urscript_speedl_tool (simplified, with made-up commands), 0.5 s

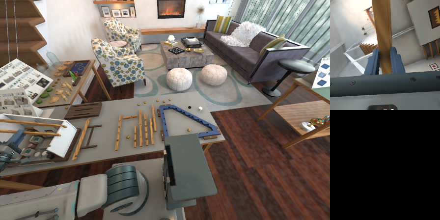R -780 533 301, -12 0 99, -37 93 -4, 19. Base. Head -97 49. Camera 741, 0 75 66, 100 0 0

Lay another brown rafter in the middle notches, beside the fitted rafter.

speedl(in_tool([0.002, 0.005, -0.009, 0.00, 0.00, 0.00]), a=5)
rq_move(254)
set_base([0.000, 0.000, 0.000])
set_head([0.00, 0.00])
